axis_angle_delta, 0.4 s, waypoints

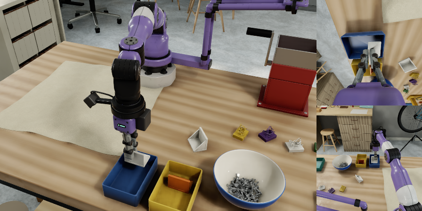R 444 125 83, 0 -1 -100, -100 1 0, 4. Camera 880 362 567, -75 -30 -59, -37 93 0

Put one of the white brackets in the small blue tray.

position: 0.1 -0.2 -3.6; rotation: 0.73 -0.32 0.60 0.9; gripper: 0.0
